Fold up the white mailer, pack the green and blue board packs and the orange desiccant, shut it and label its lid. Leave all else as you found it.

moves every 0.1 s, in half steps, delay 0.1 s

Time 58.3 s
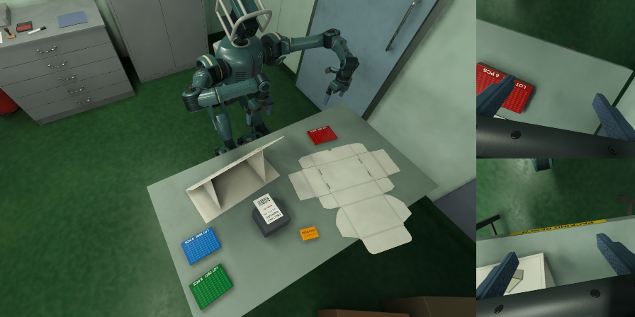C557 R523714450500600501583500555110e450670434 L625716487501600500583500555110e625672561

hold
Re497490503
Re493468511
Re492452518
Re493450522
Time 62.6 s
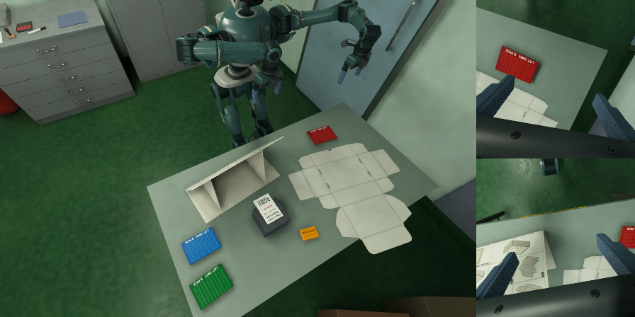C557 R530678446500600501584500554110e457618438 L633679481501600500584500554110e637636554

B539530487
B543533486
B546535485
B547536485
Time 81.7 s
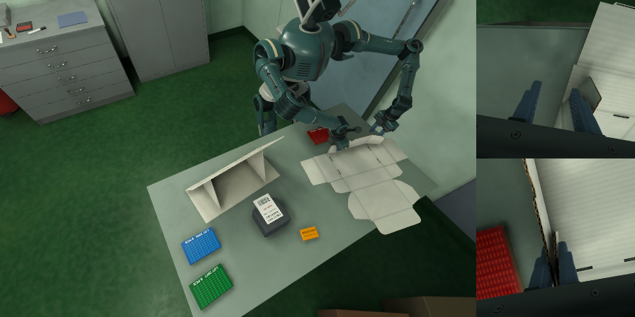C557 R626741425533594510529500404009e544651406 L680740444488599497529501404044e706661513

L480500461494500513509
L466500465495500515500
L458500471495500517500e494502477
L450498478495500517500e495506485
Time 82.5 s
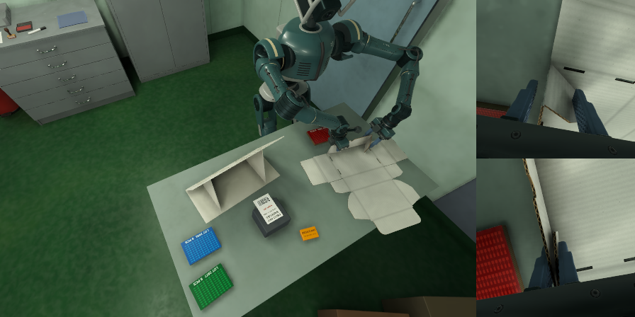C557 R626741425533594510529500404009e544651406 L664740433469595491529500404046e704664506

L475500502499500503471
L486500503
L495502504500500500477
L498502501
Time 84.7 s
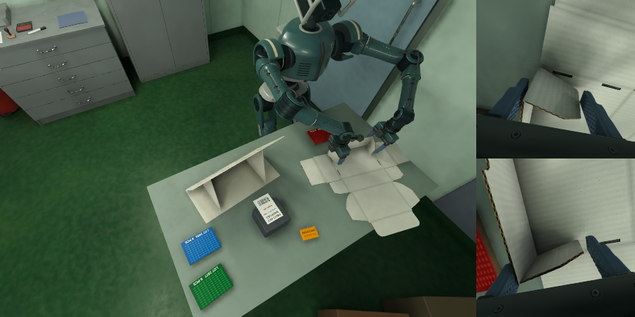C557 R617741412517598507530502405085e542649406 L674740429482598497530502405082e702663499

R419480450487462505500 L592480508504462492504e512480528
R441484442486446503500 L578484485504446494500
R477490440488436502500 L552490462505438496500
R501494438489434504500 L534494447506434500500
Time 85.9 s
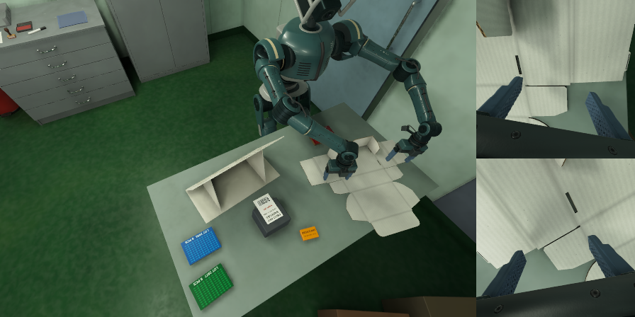C557 R615742379510599499599490511088e545659407 L694740403492599493599508511089e688665478

R524536477492458503503 L495538468503460501500
R513536489496478501500 L498536484500478500500
R505528496498492501500 L501526496
R499514498 L502514499
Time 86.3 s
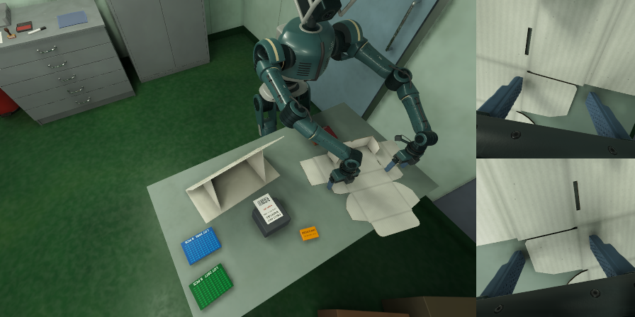C557 R618748376509600498595492530091e551665409 L693747398494599492595509529089e681670473

L500510500
hold
L500508500501500502500
hold
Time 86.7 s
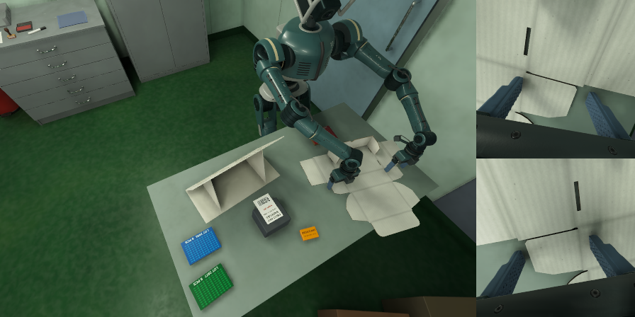C557 R618748376508600498595493530091e552665409 L693747398495600492595508530089e681670472

hold
R508508497494502494500 L488504485494504500500
R516504498487504492500 L478502474487506498500
R523504500490504491500 L472500474487506500500
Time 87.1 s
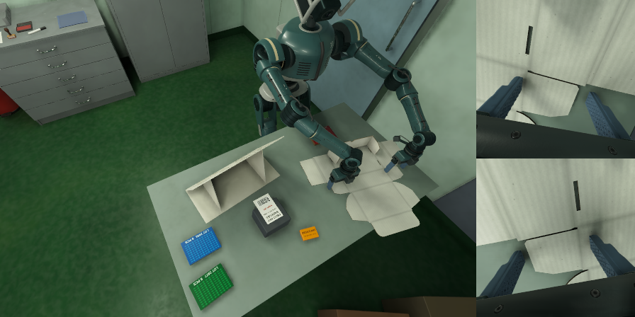C557 R618748376509599493596494529092e551664409 L691747396496599488596508528090e681670473

R527504503495502493497 L476502485e502490499
R523502505 L485500493e499492498
R521498505 L487496494
R520488508501498496500 L483486495500502500500
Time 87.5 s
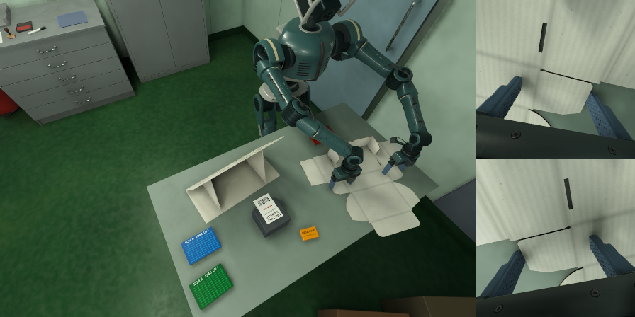C557 R620748375508599490596495528091e553663409 L690747394497599486596507527091e682669473

R519476510500498500500 L481476494501502496500
R523466511499500504500 L476468494502500493500
R527462511498502507500 L471464491504500492500
R535460515 L462464490
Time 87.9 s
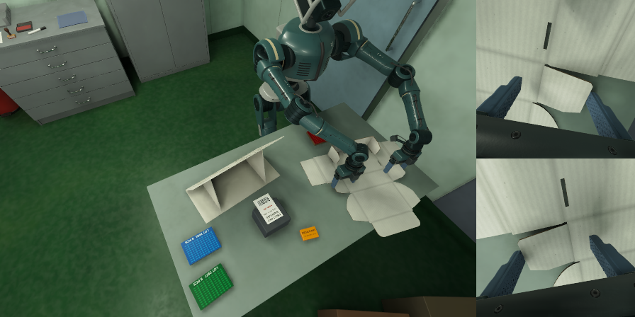C557 R622742375502599488596502527091e557660411 L688740394505599488596499528091e682664472

R535466515501500496492 L465468491499502504492
R504492505504498488500 L496494499498502511500
R469524496505498485494 L531524510495502517484
R459554491504500492500e458512483 L545552514495502517500
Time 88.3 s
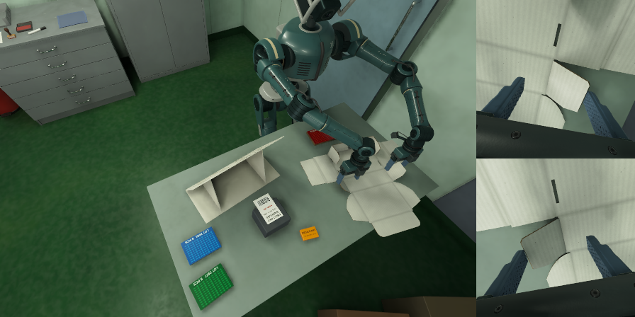C557 R621739376506599489596498528084e553658409 L689738394501599487596503528075e683664473

R469560490501502502500e490522497 L538556512496502512491e500534506
R485548495497502510500 L522540507
R495532498496502514500 L504518501499500503494
R498518501497502510500 L490506497
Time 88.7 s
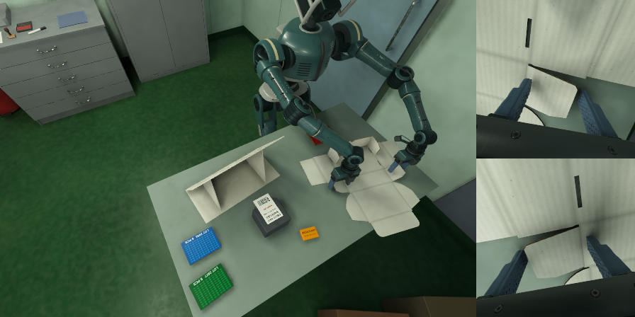C557 R618748375501599488596502527084e555662410 L693746396495599486596509527060e683669474

L490498495500500500494
L492484494501502502500
L490474495499502504494
L492468494
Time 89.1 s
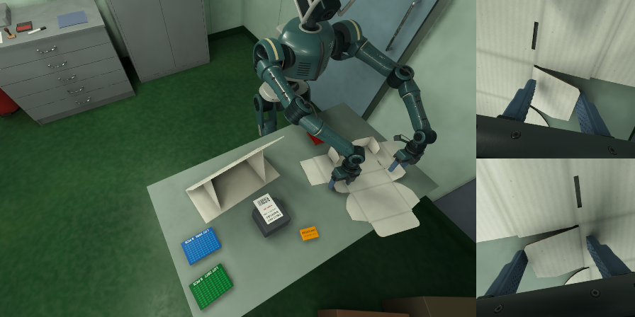C557 R618748375501599488596502527083e555662410 L692742395494599485596510526049e684667474

L490468495499500504496
R497520499498500507500 L492474494
L487482494
L478492491499502503500
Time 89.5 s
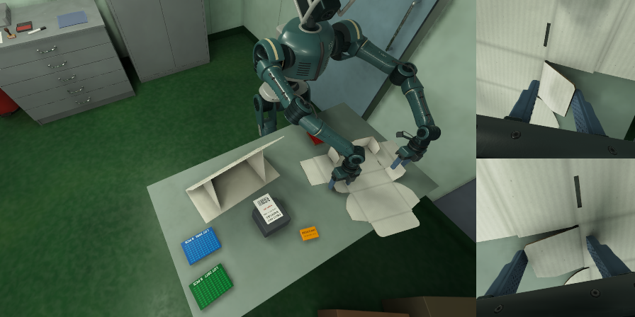C557 R618748375501599488596503527083e555662410 L690737395492599485596512526045e685664475

L466500487499502504500
L449506482499502509500
L433504479498502513500
L431508478495502517500e488504491
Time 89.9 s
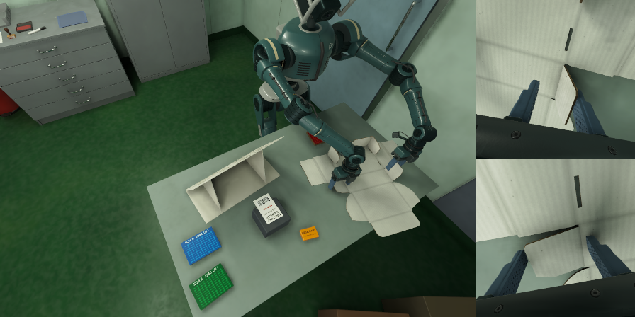C557 R618748375501599488596503528083e555662410 L679736392486598484595518525045e683665473

R496518499499502503490 L436516480495502517500
R491508499503500490500 L452530483497502516500
R486496496506498481486 L468538488496502514500
R489494498504498486500 L483536495497500510500
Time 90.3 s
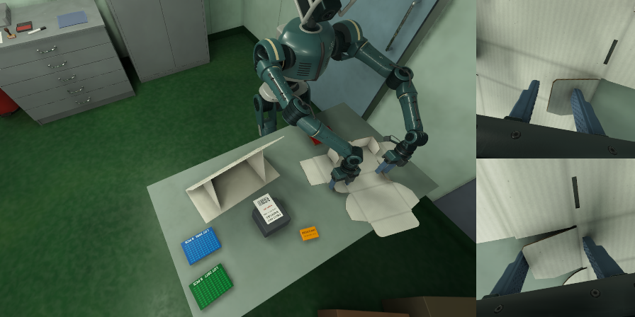C557 R617748374509599491596494528066e549662408 L668742388475595481593529523045e680669471

R501498502501500496493 L493530498
R512500504500500500500 L500522500
R519496506502500499494
R517486507501498497500 L498516501
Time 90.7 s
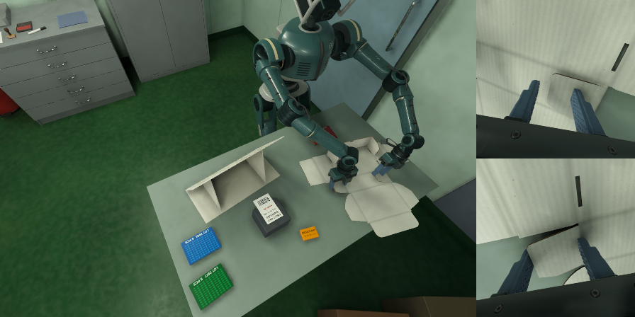C557 R616747374511599491596492528056e548662408 L668744388474595480593530523045e679671471

R517474507502498495493
R517468507504498492500
R520470508504498492494
R517476505
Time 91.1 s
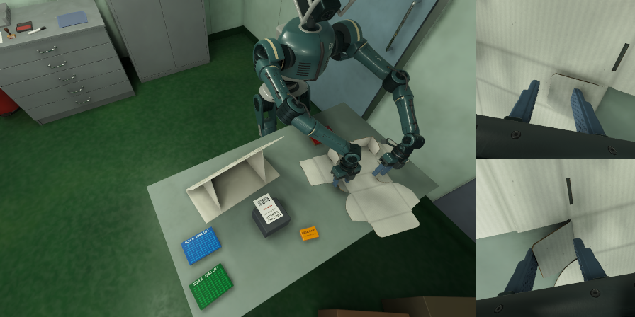C557 R619740375515599492595488529045e547658407 L668744388475595480593530523045e679671471

R517480505
R524490506501500497500
R535500509501500496500
R553504513502500493500
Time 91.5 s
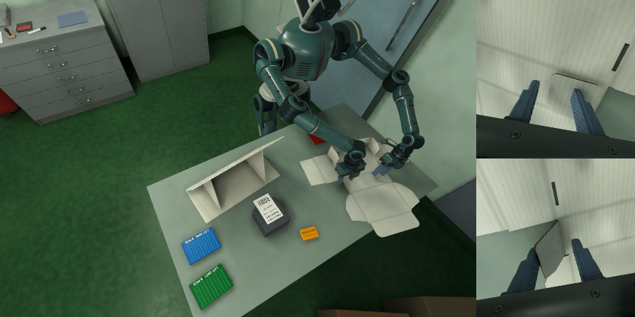C557 R624738377517598492595486529045e549658408 L668744388475595480593530523045e679671471

R568502518504498488500
R571506519505498485500
R566516519505498483500
R552528513505498483500 L494510500
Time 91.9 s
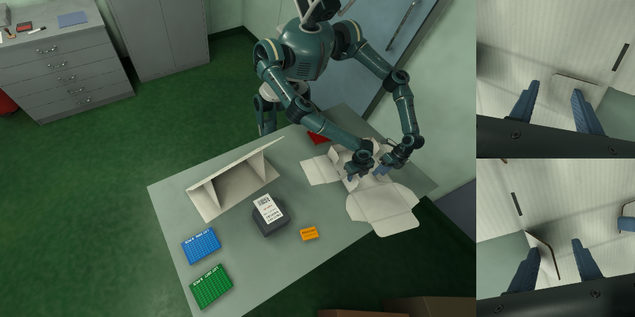C557 R638739381526596495593476529045e558663411 L668744388475595480593530523045e679671471

R534536507504498486500 L494504500
R518532502503498490500
R507522502
R503514501
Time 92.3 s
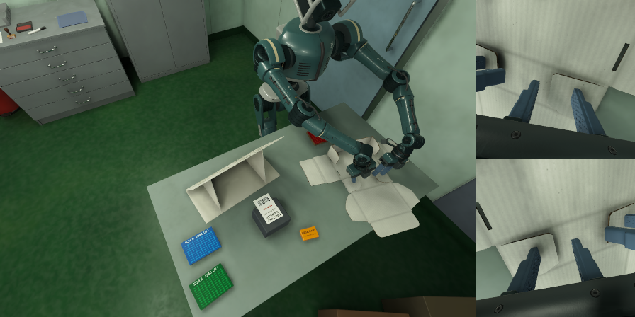C557 R643744382533594498590469530045e560668413 L668744388474595480593530523046e679671471

hold
hold
hold
R500510500500500500500 L496502501
R494496496498502507500 L499490498502500495500
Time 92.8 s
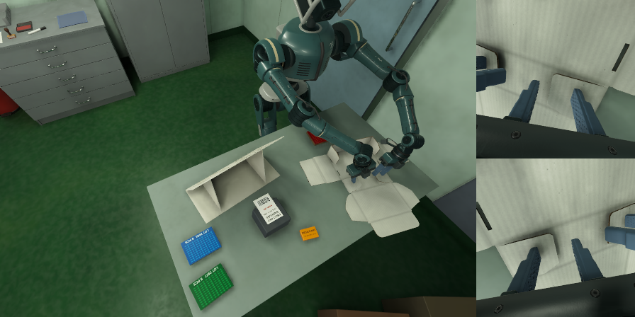C557 R643744382532595498591470530044e560668413 L668744388474595480593530523046e679671471

R487482492496504514500 L505478496505500485500
R474474488493504517500 L519470500506500481500
R464476487492504520500 L532476508505498479497
R454488484493504522500 L547490513507496478500
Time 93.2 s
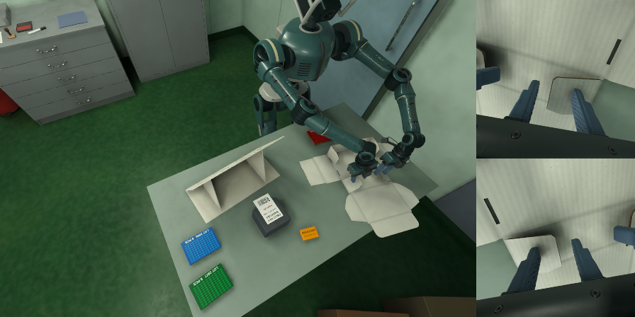C557 R639741380522597494594480528044e561663413 L670739388484597483595519524045e679666470

R450498484495502523485 L553500513507498478487
R450506484495502521500 L551504512505498479500
R458506483496502518500 L545504507504498482500
R475504490498502511500 L527504503e494490496
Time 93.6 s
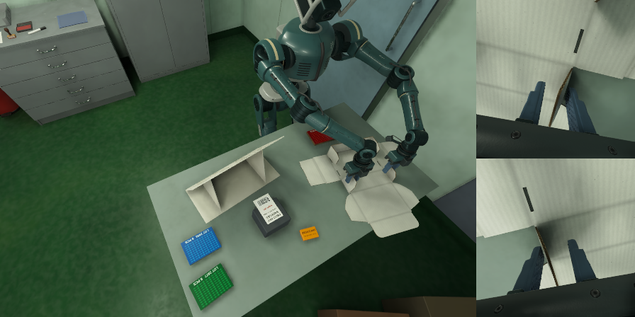C557 R629740377507599489596496527029e560661412 L681739390500599487596503526030e679664470

L509502501e497492497
Le500498500
R500500500500500500485 L500502500502500499485
hold
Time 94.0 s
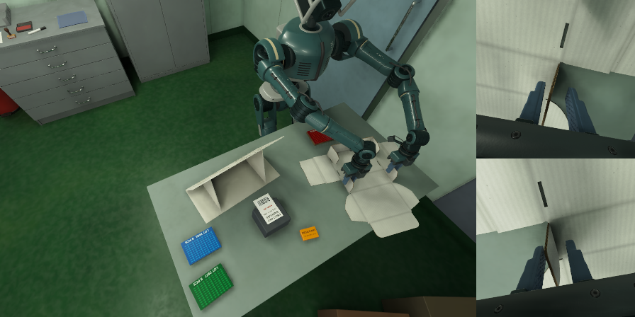C557 R626741376503599489596500526029e560661412 L683739391503599488596500526030e679664469

hold
L501500502
R500500500500500500485 L501500502500500500485
hold
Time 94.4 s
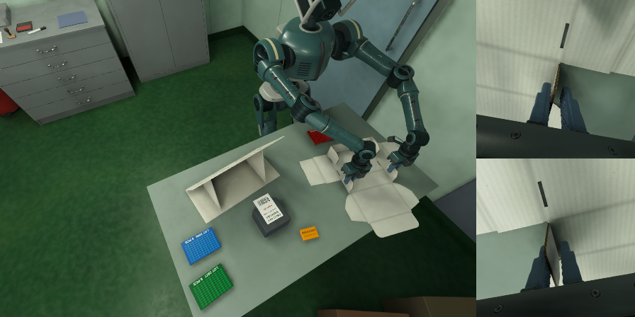C557 R626741376503599489596500527010e560661412 L683739391503599489597500526011e679664469

hold
hold
hold
hold
R499496503487500492500 L497498503505500502512
